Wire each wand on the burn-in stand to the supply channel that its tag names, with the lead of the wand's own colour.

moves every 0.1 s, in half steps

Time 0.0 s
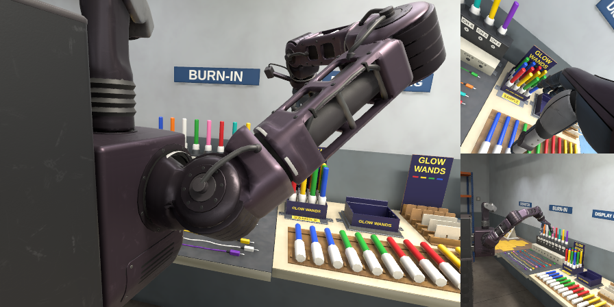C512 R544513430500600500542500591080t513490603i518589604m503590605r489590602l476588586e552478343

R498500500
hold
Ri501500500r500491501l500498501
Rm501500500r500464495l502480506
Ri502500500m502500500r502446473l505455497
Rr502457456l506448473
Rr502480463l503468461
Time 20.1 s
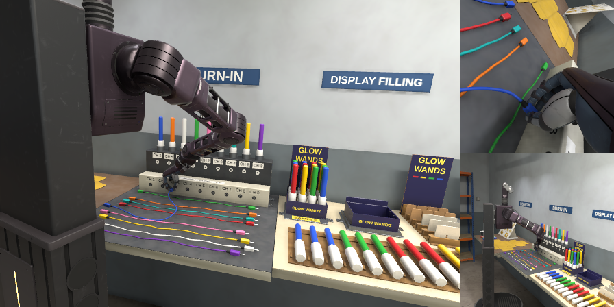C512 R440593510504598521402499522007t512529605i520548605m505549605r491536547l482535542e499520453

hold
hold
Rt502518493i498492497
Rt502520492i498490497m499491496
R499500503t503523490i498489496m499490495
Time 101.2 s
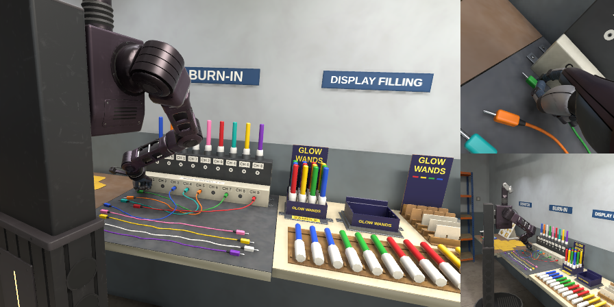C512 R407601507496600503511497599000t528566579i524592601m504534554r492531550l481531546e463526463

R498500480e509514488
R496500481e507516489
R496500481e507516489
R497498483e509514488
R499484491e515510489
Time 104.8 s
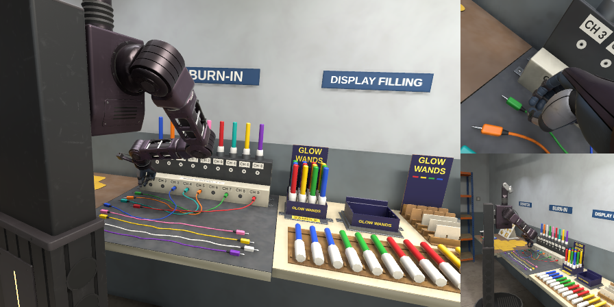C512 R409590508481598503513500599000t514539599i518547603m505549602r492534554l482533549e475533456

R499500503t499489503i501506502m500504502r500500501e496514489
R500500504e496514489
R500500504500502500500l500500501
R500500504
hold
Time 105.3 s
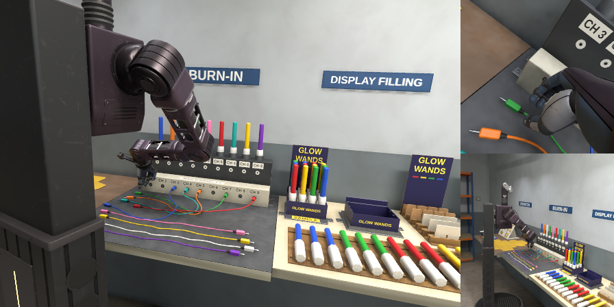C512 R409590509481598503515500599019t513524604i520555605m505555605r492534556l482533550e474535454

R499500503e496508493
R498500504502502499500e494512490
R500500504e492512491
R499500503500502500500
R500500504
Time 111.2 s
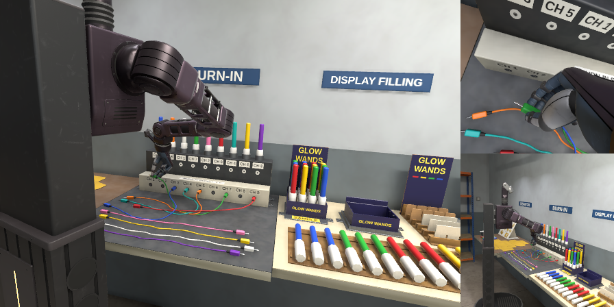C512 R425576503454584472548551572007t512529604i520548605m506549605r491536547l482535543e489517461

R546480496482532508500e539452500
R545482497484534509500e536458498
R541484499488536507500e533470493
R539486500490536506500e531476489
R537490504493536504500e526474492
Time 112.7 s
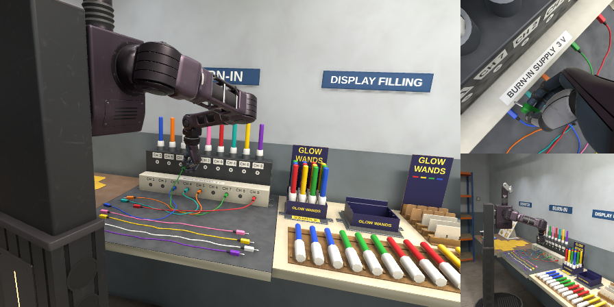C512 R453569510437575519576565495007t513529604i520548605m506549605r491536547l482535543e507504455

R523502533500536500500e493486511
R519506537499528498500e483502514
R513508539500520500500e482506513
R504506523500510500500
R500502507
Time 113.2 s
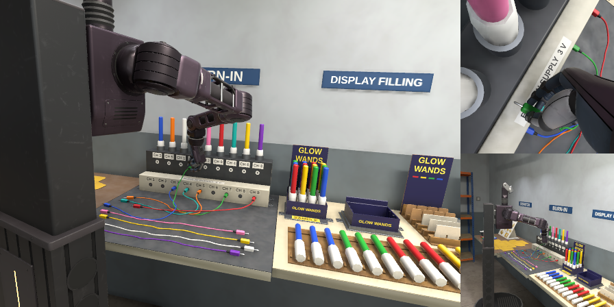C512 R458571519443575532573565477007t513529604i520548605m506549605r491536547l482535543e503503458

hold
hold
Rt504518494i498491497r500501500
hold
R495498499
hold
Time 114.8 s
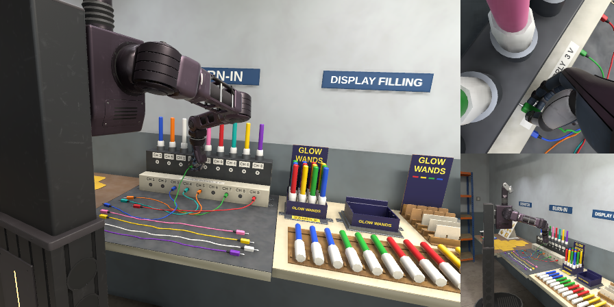C512 R459571522441574532573566482007t513530604i520549605m505549605r491536547l482535543e502503458

R499498503
hold
Rt503522490i498487495m500490495
R500498507t504523490
R501498513m500489495
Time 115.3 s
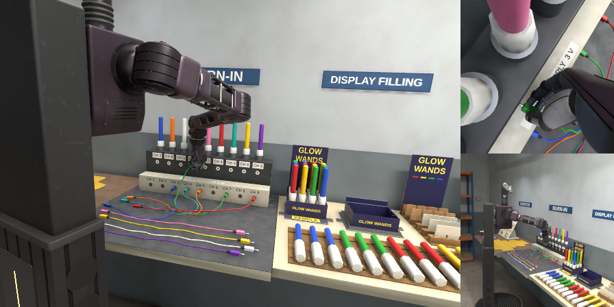C512 R459571522441574532573566482006t512530604i521548605m505549605r491536547l482535543e502503459

hold
R499498510
hold
R497498506503500501500
hold
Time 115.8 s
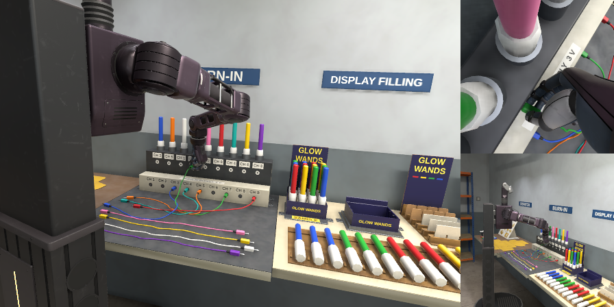C512 R459571523442574532573565482006t512530604i521548605m506549605r491536547l482535543e502503459

hold
R499498503500500500500t503518493i497490496m499492496
R497498499t501506498i499497499m500497499
R496500498t500499500i500501500m500501500
R495500496503500501500t500497500i501503500m500503500
R494504490t500496500i501504500m500504500
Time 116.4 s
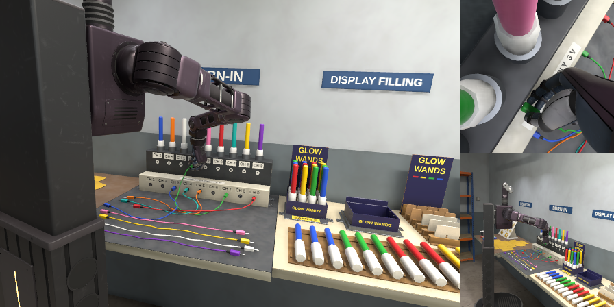C512 R459571523441574532573566482010t513528604i521550606m506551605r491536547l482535543e502504458

R491506484501498502500i500503500
R492504486i500503500r500500501l500500501
Ri499502500r500498503l500499503
Rr500498506l501497504
Rt500504500i499494500m499495500r500498507l501498506
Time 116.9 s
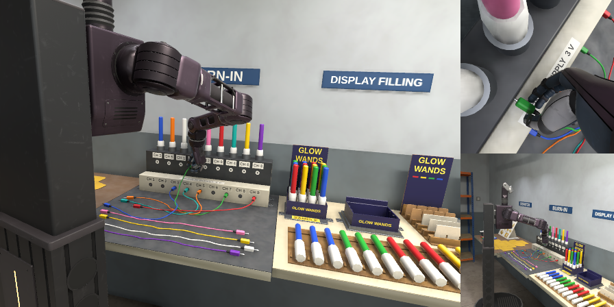C512 R458572520440573533573567484017t513525604i521555606m506554605r491535550l482534545e504504457

hold
Rt500504500i500493499m500495500l500500503
Rt500504500i500493499m500495500
Rt500499500i500498499m500495500
Rm500495500
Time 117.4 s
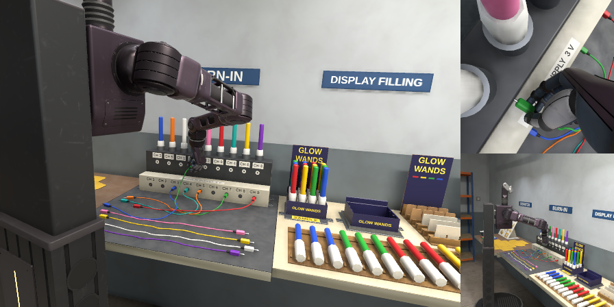C512 R458572520440573532573567483008t513527605i521549606m505547606r491534555l482533550e504504457

Rt501511497i498493498m500496498
Rt504532486i496484494m499489493r500500498l500501498
Rt507545470i494477488m498482486l501500498
Rt507543471i495476487m498480486r500500497l501500498
Ri495475487l501500498
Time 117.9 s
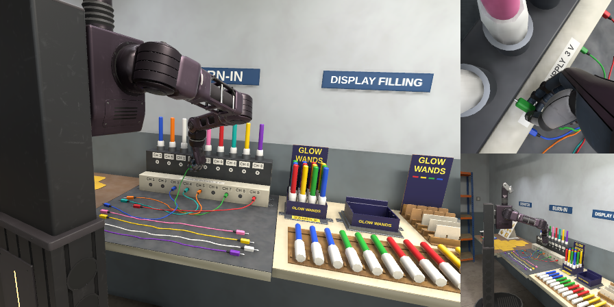C512 R458572520440573533573567484004t513530604i520548606m505546605r492534553l482533548e504504457

R498498501t507542470i494475486m498479486r500500498
Rt508543469i494474486m498478485r500500498l500500498
R500496507t508544468i494473485m498477485r500500498l500500498
R498494513t508545467i493472485m498476484r500500498
R498492520t509546464i493471483m498475482r500500498l500501498
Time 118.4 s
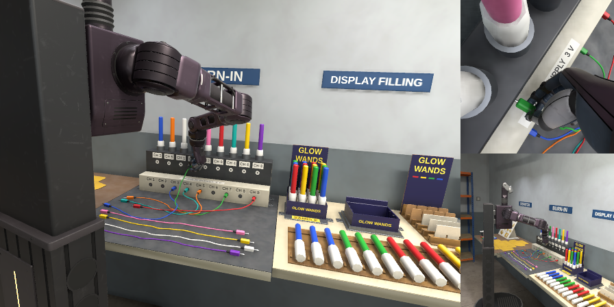C512 R458571521440573532573567483004t512530604i520548606m505546605r492534551l482533545e503504458

R498492524r500501498
R498492529i492470483
R500490532
hold
R498492524i492469482m498474482r500501499l500501499
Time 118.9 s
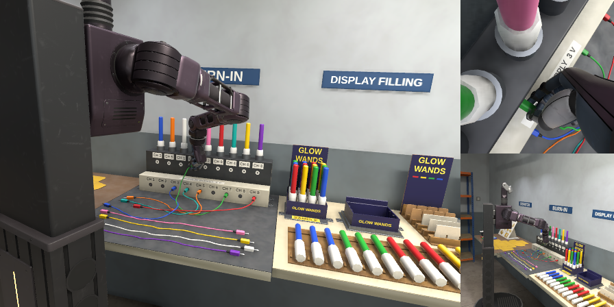C512 R458571522440574531573566482003t512532604i521549607m504546606r492534548l482534544e501504459

hold
hold
R499496510t508542469i493471484m499476484
R499500498t504526486i497484492m500488492r500499503l501499503
R498500497t501502499i499501498m500503498l501498506
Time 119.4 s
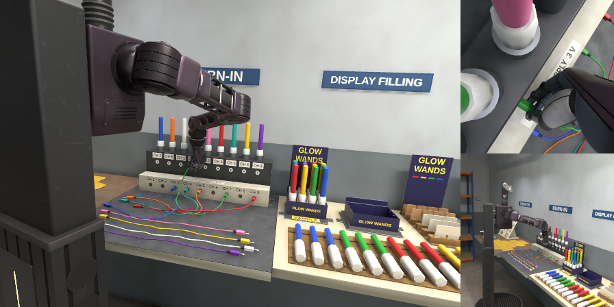C512 R458571522440574532573567483004t514531604i522549606m507547605r492535549l482534544e502504458

R499496494t500492501i500507499m500509500r500499506l500499504e510492494
R500490479t498491501i498507499m498510500e519486489
R499486454502498499500t498491500i498505499r500500504l500500501
R500478440504492495500t499497500i499501500m499502500
R496474437504482491500l500500501
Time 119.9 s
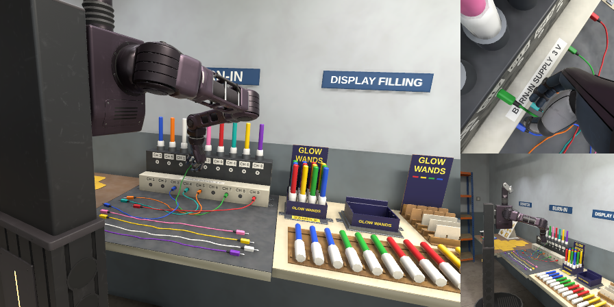C512 R459567512441574532575565488022t512522604i520556605m505556605r492534555l482533548e508501454

R487484452505474485500m500499500l500500501
R476494470506468483500l500500501
R471500482506466483500
R471502486508466482500
R471504486508466482500e483488519
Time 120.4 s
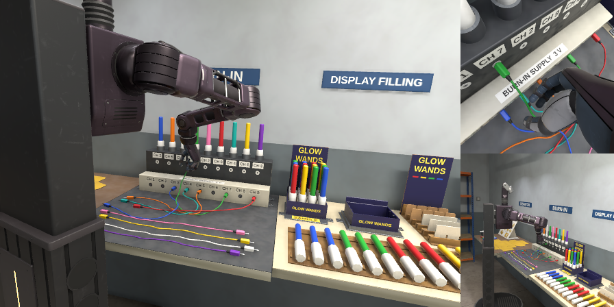C512 R453567505445581520584553515020t512523604i520555605m505556605r492534555l482533549e509499454

R469504486508466482500
R469502486508466482500
R469502486508466482500
R470504487508468482500
R469506486508468482500
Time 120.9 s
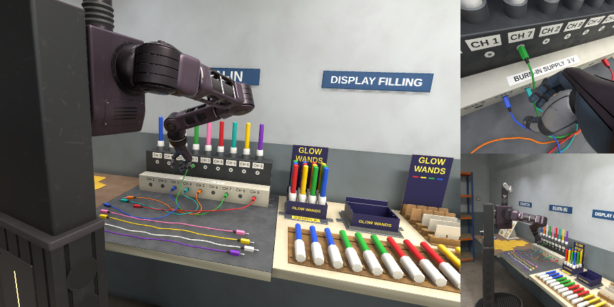C512 R446568501455589511582536544020t512523604i520555605m505556605r492534555l482533549e504497459

R466506485508466482500
R464506486506466483500e469494522
R462510485506468483500e467494523
R459512484509466483500e465498523
R453516483509466483500
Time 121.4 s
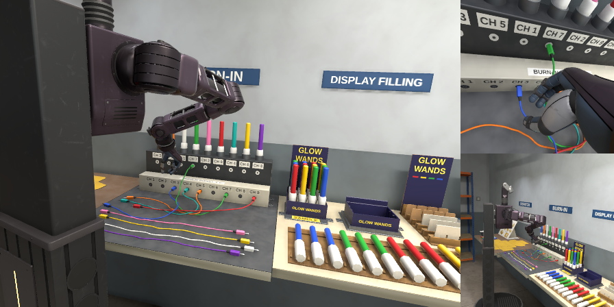C512 R437571497467594505568520570020t512523604i520555605m505556605r492534555l482533549e496497465

R450518485507466484500
R444524483508466486500
R440528484509464488500
R432534481509464488500e449548508
R423542482509464488500e453576495
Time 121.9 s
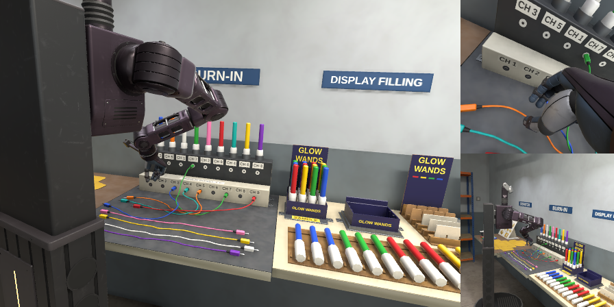C512 R421579493479598504543506590020t512523604i520555605m505556605r492534555l482533549e482503469

R417548483509468492500e450586485
R415552484509470495500e448586477
R430544487505478497500e457574474
R450532489503486498500e470556476
R476516495503492501500e488528486
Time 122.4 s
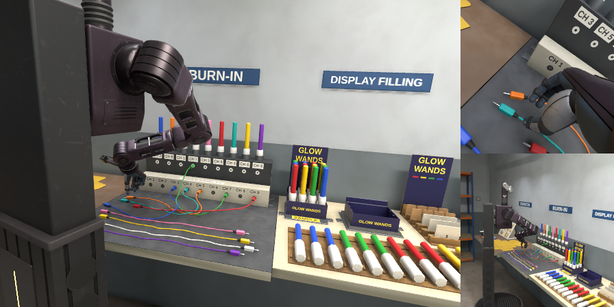C512 R403590489482598505524500597020t512523604i520555605m505556605r492534555l482533549e471523464

R492506498
R500500500500500500500
hold
hold
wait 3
R503502501
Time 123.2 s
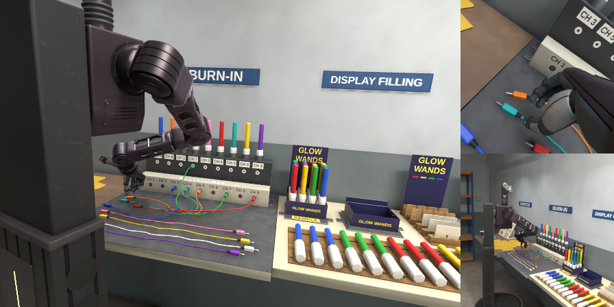C512 R403590489481598505523500597020t512523604i520555605m505556605r492534555l482533549e470524464

hold
R500500500
hold
hold
R488512502e492518491
R478524506e484534479
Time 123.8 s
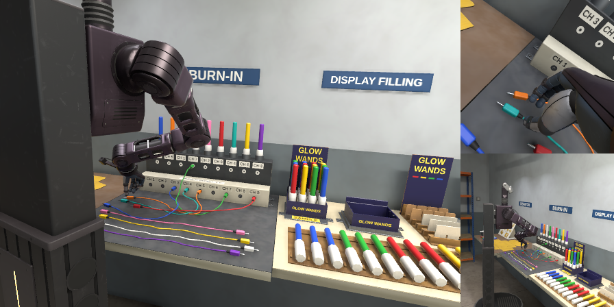C512 R402592490481598505523500597020t512523604i520555605m505556605r492534555l482533549e470526463

R473534506500498500500e478542473
R473536506e477540472
R480532505e479534475
R488524502e486524480
R494514501e494514490
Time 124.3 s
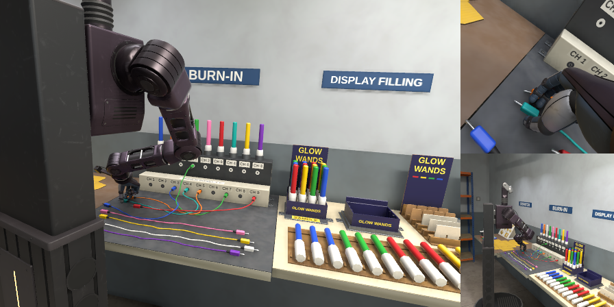C512 R397600491482598504522500598020t512523604i520555605m505556605r492534555l482533549e464535456

hold
hold
Rt501505500i500495500m500495500
hold
Ri500494500m500495500
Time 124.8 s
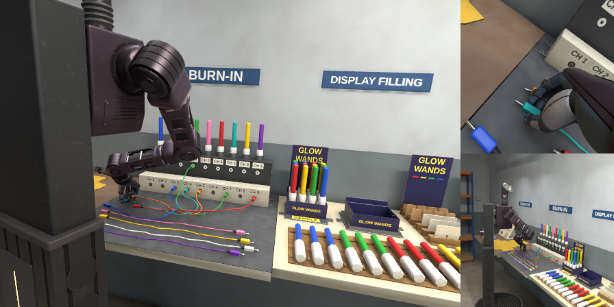C512 R397600491481598505522500598012t513527604i520551606m505551605r492534555l482533549e464536456

Rt500504500i500494500m500495500
Rt500504500i500494500m500495500
Rt500501500i500498500m500499500
Rt501508497i499496498m500498498
Rt501515495i498493497m500495497r500500497l501500498
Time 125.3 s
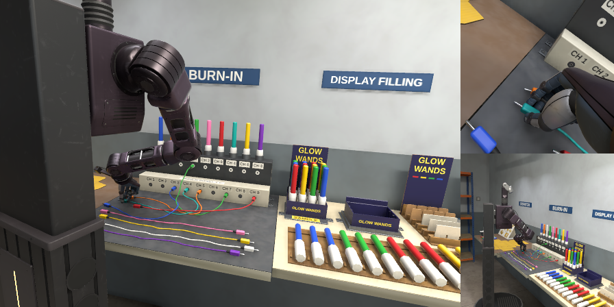C512 R397600491481598505522500598008t513528604i520548606m505549605r492534555l482533549e464536456

Rt502519493i498491496m499492496
Rt502517493
Rt502517493i498490496m499491496r500500498l500500498
Rr500500498
Rt502517494r500500498l500500498
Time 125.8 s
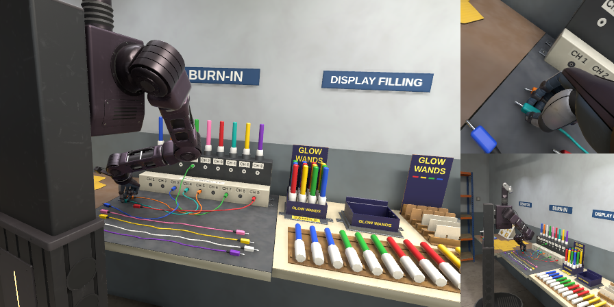C512 R397600491481598505522500598007t513529604i520548605m505549605r492534551l482533546e464536456

R501498497498500501500
R501484490497504502500r500500498l500501498e509506492
R507470480493508504500e517508490
R528472468486516508500e531474517
R555482464482522508500r500501498l500501499e545444539
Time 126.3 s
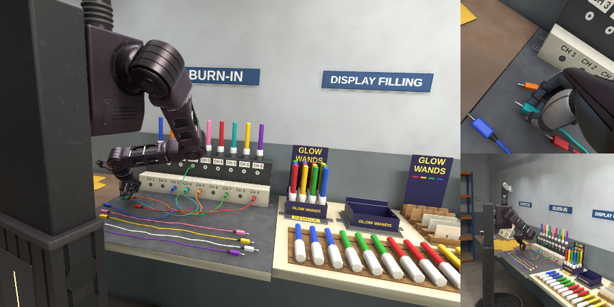C512 R399595487478598500528506596007t512529604i520548605m505549605r492534549l482534544e468534456

R585488467482522505500e572450521
R605492474485518506500e594470490
R613492477487516505500e607474473
R614492478489514504500r499501499l500500499e605472465
R613492479489514504500e601468458
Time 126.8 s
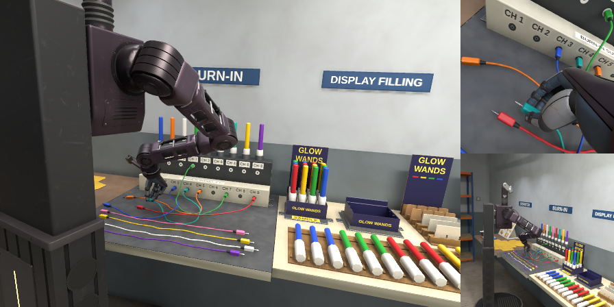C512 R429592479471595491544521588007t513529604i520548605m505549605r492535547l482535543e492525454

R613494479487514505500e598462451
R611494480487514505500e591458446
R611492480489514504500e585456440
R610492479489514504500e578460427
R611492480489514504500e571460423
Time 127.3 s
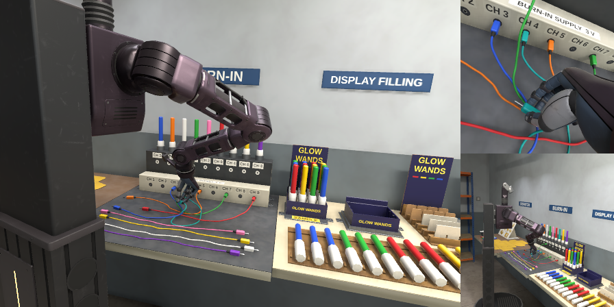C512 R459590474465592485553532578007t513529604i520548605m505549605r491536547l482535542e516514439

R608486487490520506500e560454428
R603480494489526509500e549452437
R583476503490532510500e535458452
R564472512492536509500e524466465
R549470518493538508500e516470479
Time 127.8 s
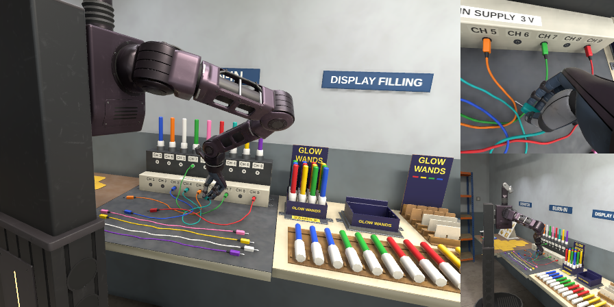C512 R481584474453588489569544558007t513529604i520548605m505548605r491536547l482535542e528503424

R538470522493538508500
R530470524494538510500
R524468526496538509500
R521470525496536509500
R520470528496538509500
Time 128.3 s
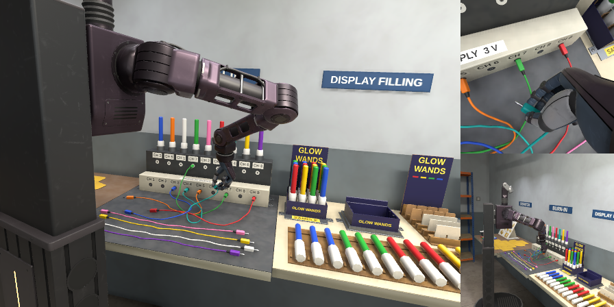C512 R489576481444583504579553530007t513529604i520548605m505548605r491536547l482535542e529499422

R521472529496538509500
R521472532496536509500
R520474535497538511500
R520478539496538509500e497488518
R523484552496538509500
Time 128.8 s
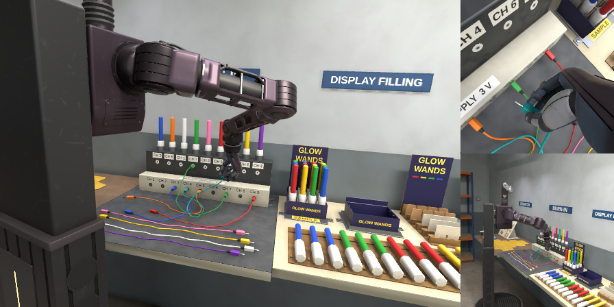C512 R495569491441578521579561499007t513529604i520548605m505548605r491536547l482535542e529496424

R521488561496536509500
R521498564498530508500
R517504562499522505500
R513508555499514503500
R510510545498508501500
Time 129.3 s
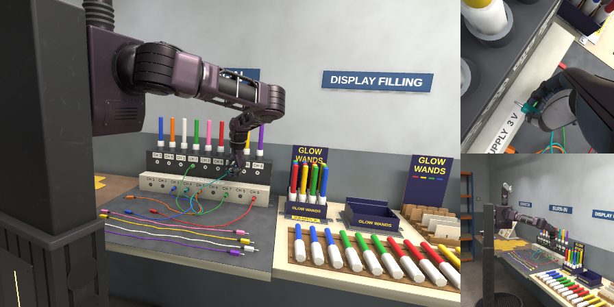C512 R500570508442575532573565481007t513529604i520548605m505548605r491536547l482535542e524498435

R504506528500504500500
hold
hold
hold
hold
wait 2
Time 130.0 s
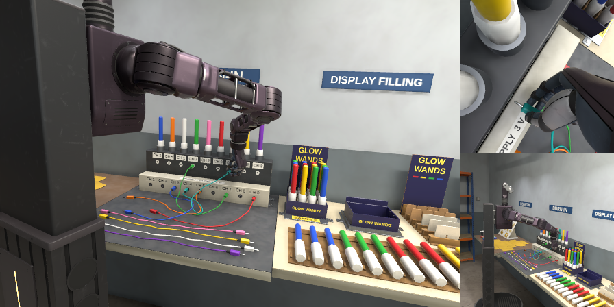C512 R501571510442575533573565480007t513529604i520548605m505548605r491536547l482535542e522499438

hold
R499498505t503520493i497489496m500491496r500501500
R500498512t503521491i497488495m500490495
R501498513
R501498513t503521491
R499498510502500499500
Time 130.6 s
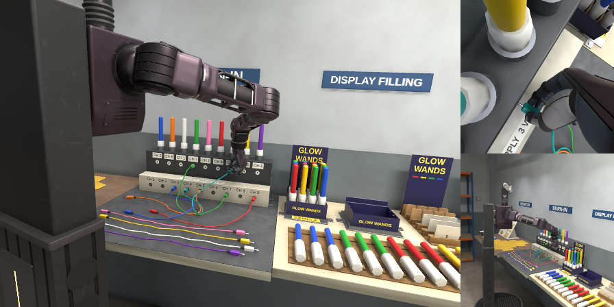C512 R501571512442575532573565480006t513529604i519548606m506549605r491536547l482535542e521500440

hold
hold
R500498507t503522491i498487495m499489495
R501498513t504523490
Ri499486494
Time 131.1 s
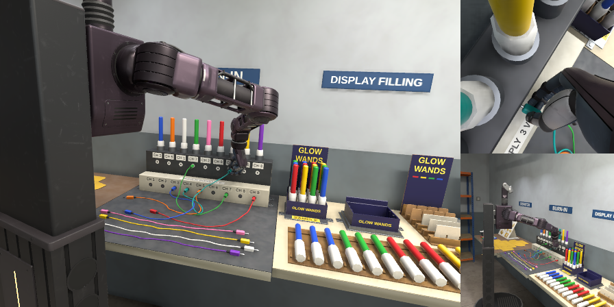C512 R502571513442575533573565481006t511529604i518548605m506549605r491536547l482535542e520500441

R498498508t505524490i499486494m498488494
hold
hold
R497498502t504518493i498490496m500491496
R497498499t501506498i499497499m500497499
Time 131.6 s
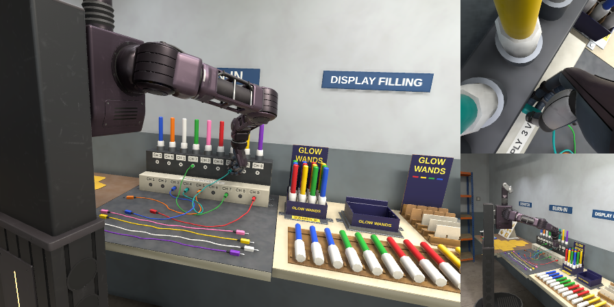C512 R502571514442575533573565481006t512529604i520548605m505549605r491536547l482535542e520500441

R496498498t500499500i500501500m500501500
R495500496501498502500t500497500i500503500m500503500e504492495
R493502488502496503500t500495500i500505500m500505500
R489502481504496502500
R491500484t500498500i500504500r500500501l500500501
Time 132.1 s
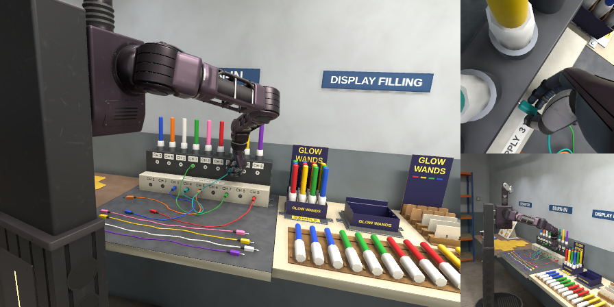C512 R501571512440573533573567483016t512524604i520553606m505553605r491536547l482535542e522499439

Rr500498503l500499503
R497500499t501501500r500498506l501498505
Rt501505501i500494500m500494500r500498507l501498507
hold
Rt500505500i499493500m500494500
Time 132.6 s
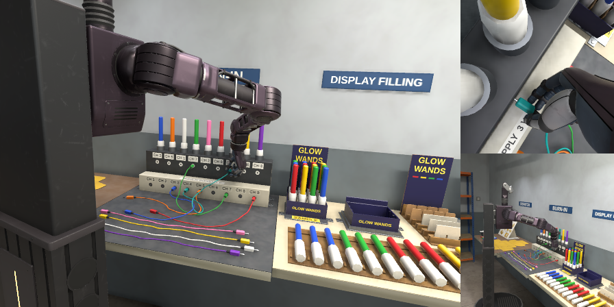C512 R501571511440573533573567484013t512526605i521552606m505552606r492534554l482533549e522499438

Rt500507499i499493499m500494499r500500501
Rt500502499i499498499m500494499
Rt500503499i500497499m500498499
Rt502522491i497488495m499492495r500500499l500500499
Rt506540477i495479490m498484489r500500497l500500498
